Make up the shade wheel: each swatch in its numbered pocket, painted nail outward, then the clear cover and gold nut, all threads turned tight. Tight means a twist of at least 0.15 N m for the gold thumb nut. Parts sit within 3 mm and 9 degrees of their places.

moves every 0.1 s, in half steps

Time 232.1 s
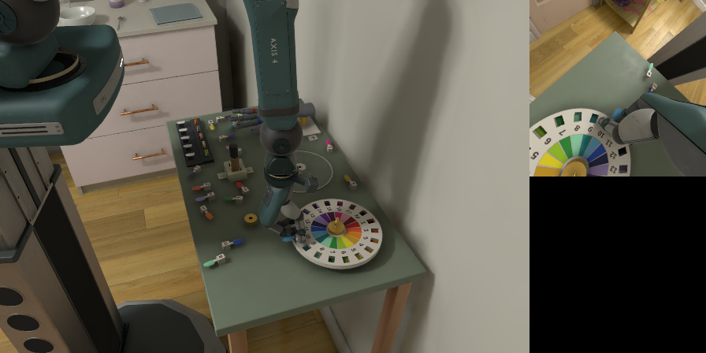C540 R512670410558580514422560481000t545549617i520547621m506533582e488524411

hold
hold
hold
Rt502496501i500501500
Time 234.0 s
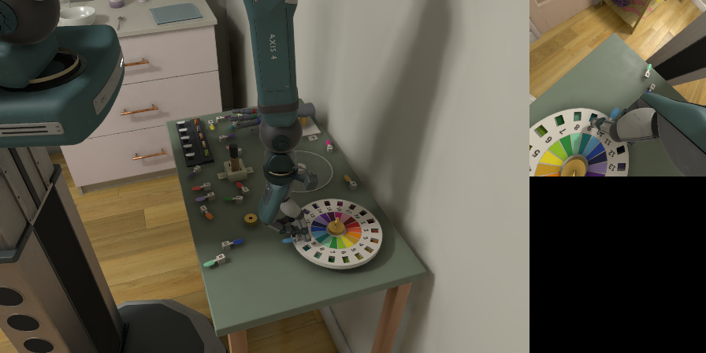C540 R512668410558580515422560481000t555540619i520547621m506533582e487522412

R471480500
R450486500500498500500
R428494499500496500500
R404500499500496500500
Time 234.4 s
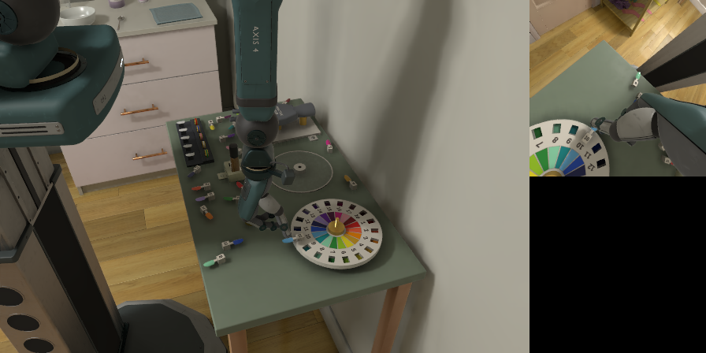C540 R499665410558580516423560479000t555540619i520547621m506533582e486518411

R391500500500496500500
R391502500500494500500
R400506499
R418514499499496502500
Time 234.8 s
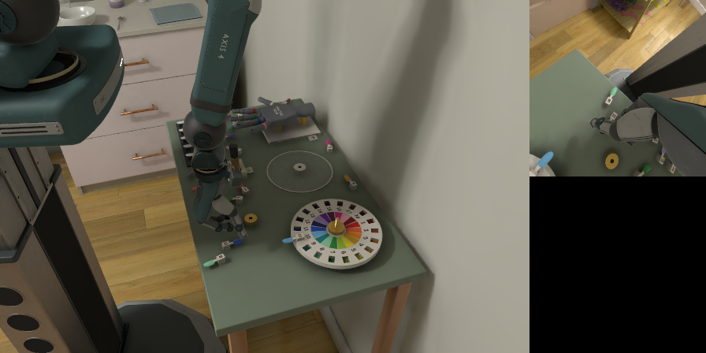C540 R479666410558580518424561477000t555540619i520547621m506533582e486520411

R437520499
R465524500
R487524501
R497516501
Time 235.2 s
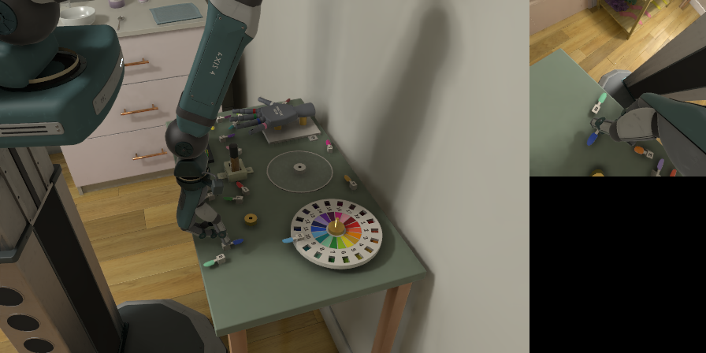C540 R471671410557580518424560476000t555540619i520547621m506533582e489527411

R500508500
R500504500
hold
hold
hold
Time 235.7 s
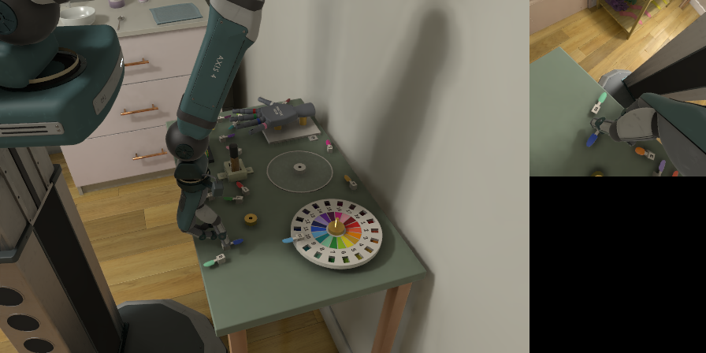C540 R471672410557580518424560476000t555540619i520547621m506533582e490529411

Rt500506497
hold
hold
hold
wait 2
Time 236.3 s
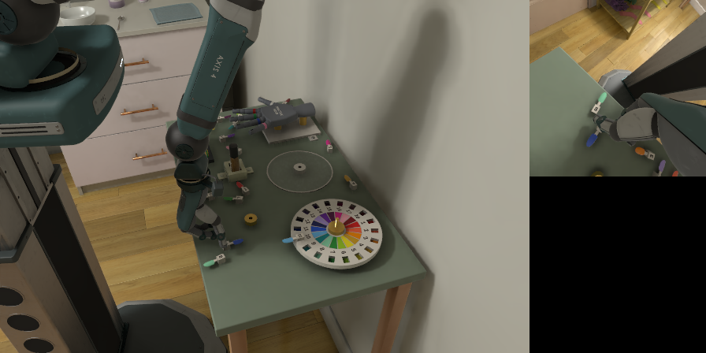C540 R471672410557580518424560476000t555545616i520547621m506533582e490529411

hold
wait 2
R504500502
R509502504
R511512505
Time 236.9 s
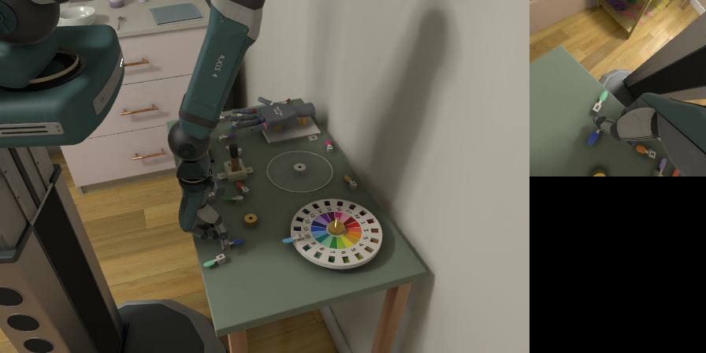C540 R472672411557580518424560476000t555545616i520547621m506533582e490529412

R510522502t500499500
R505524498
R502518495
R502508495
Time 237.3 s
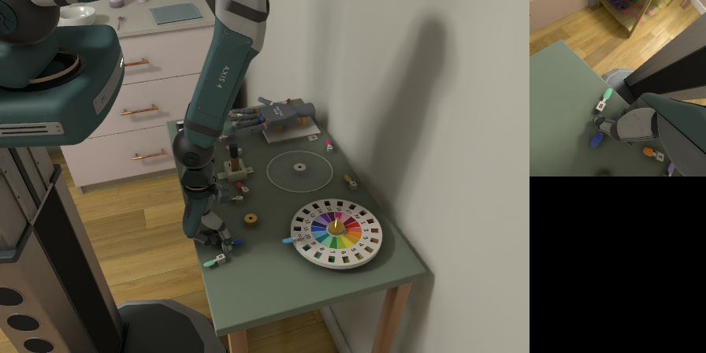C540 R473677410557580518424560476000t555545616i520547621m506533582e491533411

R502502496
hold
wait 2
Rt497502500
hold
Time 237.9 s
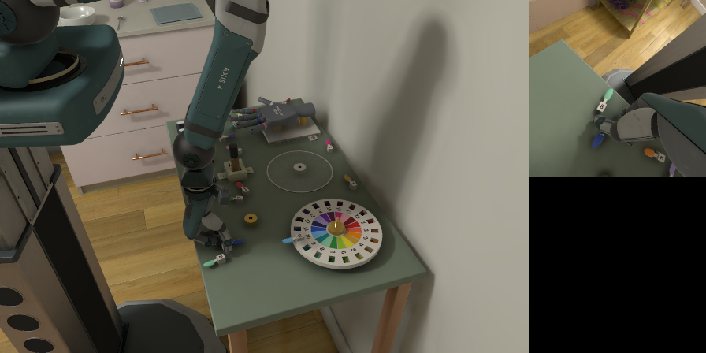C540 R473677410557580518424560476000t554545616i520547621m506533582e491533411

hold
Rt497502500
hold
Rt497501500
Rt497501500
Rt497502500
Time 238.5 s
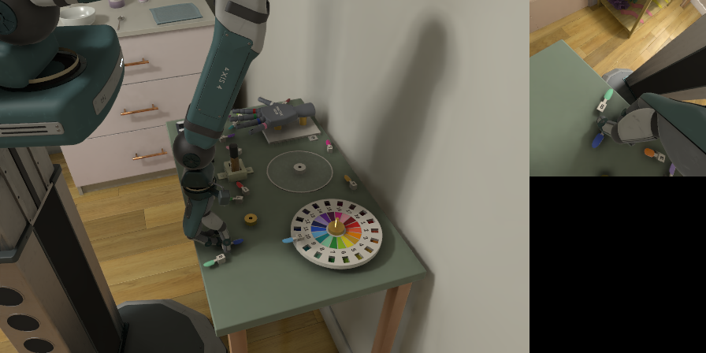C540 R473677410557580518424560476000t548548616i520547621m506533582e491533411

Rt497503500
Rt497503500
Rt497502500
Ri500501500
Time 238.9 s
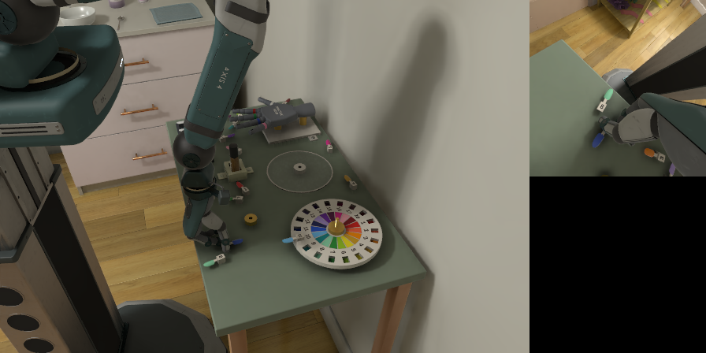C540 R473677410557580518424560476000t546550616i520547621m506533582e491533411

R500498500t498501500
R500490500
R500480500500498500500
R505462498500490500500t499499501i500499499
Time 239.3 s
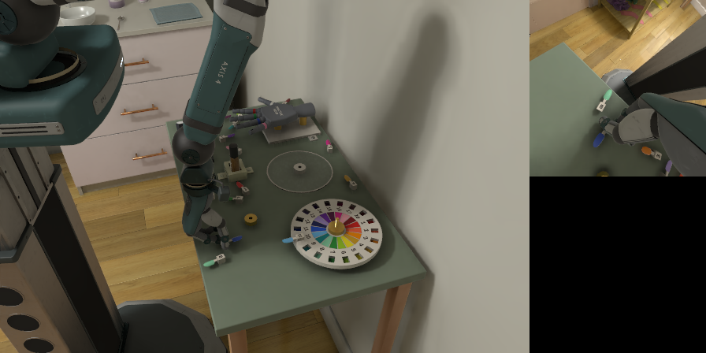C540 R473675410557580519424560475000t545551616i520548622m506533582e490531411

R512450497500482500500i500498499
R521454496500462500500
R534466493500442500500
R543480491500428500500
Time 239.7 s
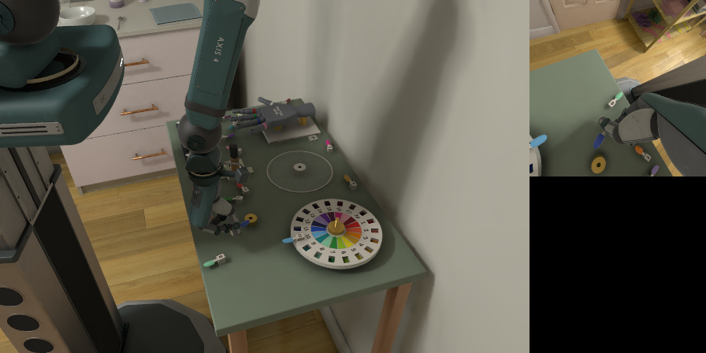C540 R478665409548580536436560452000t545550617i520547621m506533582e486520407

R550488491500418500500
R553492493501410498500
R555494494501408498500
R554496496500406500500
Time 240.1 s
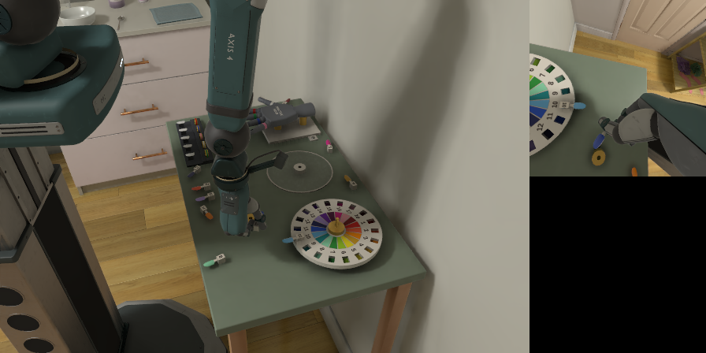C540 R488663409516580558479560423000t545550617i520547621m506533582e484516402

R556498496500404500500
R555500498500400500500
R556500501500398500500
R556500503501396498500
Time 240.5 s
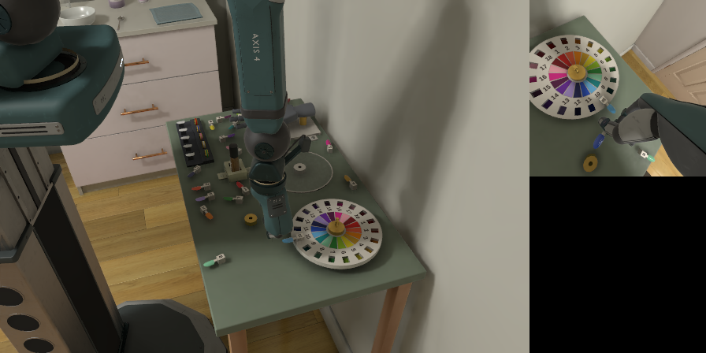C540 R499663408473580554535560429000t545549617i520547621m506533582e484517401

R553502504501396498500
R549502504500402500500
R544502504500410500500
R535506505501422498500
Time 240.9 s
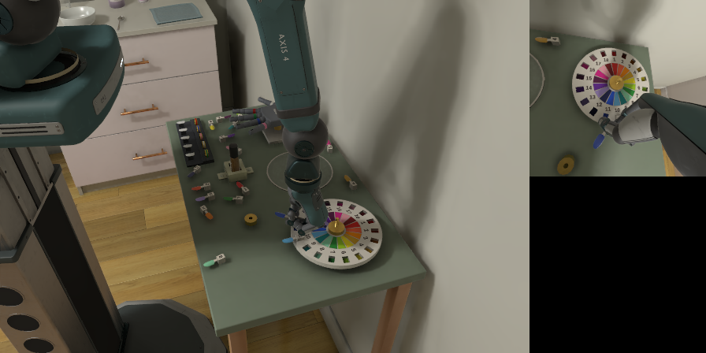C540 R507664408444580524573561468000t545549617i520547621m506533582e486520404

R529508504501438498500
R519514502500458500500
R511518500500474500500
R504514502
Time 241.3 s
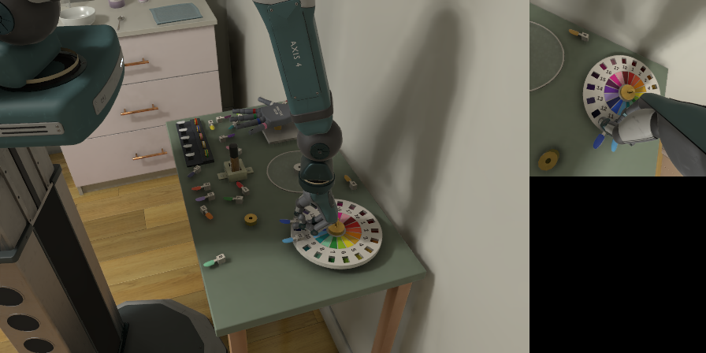C540 R511667408440580508579560490000t545549617i520547621m506533582e488525405

R502508501501496498500
hold
R500500500500500500500
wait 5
R500502500500502500500
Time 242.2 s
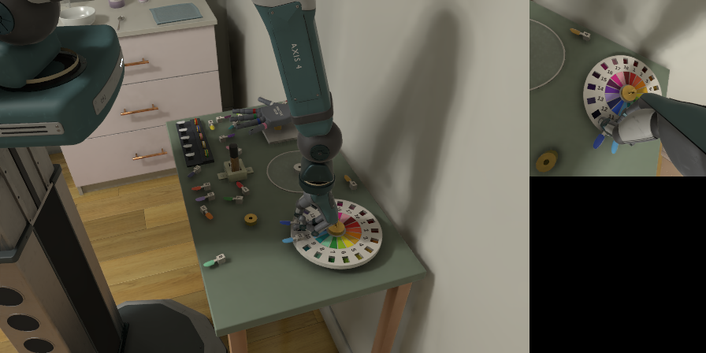C540 R511667408440580507579560490000t545549617i520547621m506533582e488525406

R499506502500506500500
R499508502
R499508502
R499506497
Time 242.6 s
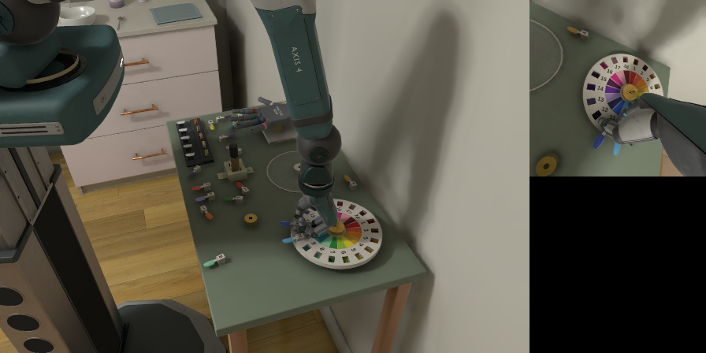C540 R511669408440580509579560488000t545549617i520547621m506533582e489527406

R498504495
R499502497
R500502504
R501504503
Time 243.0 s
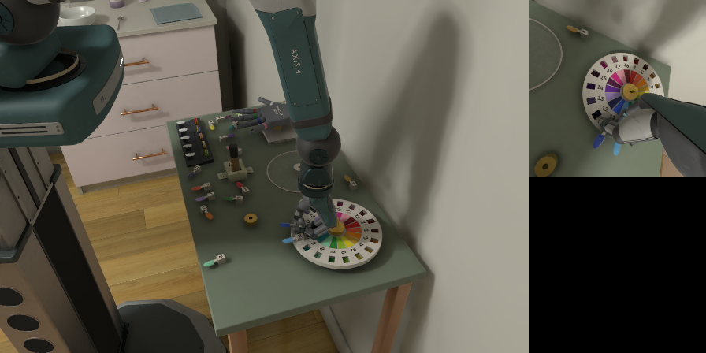C540 R511670408440580509579560488000t545549617i520547621m506533582e489527406

hold
hold
R501500498
hold
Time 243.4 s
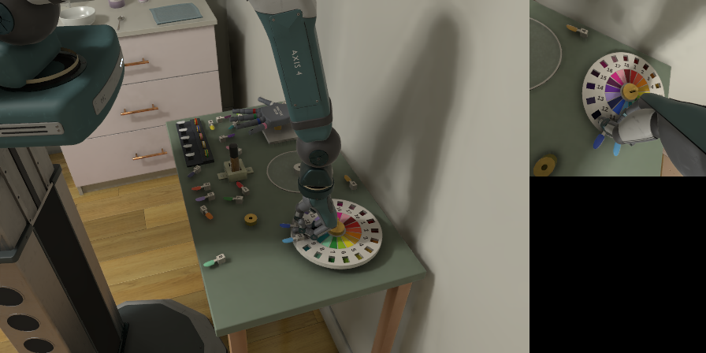C540 R511670408440580509579560488000t545549617i520547621m506533582e489528405

hold
Rt502496501i500501500
hold
Rt502496501
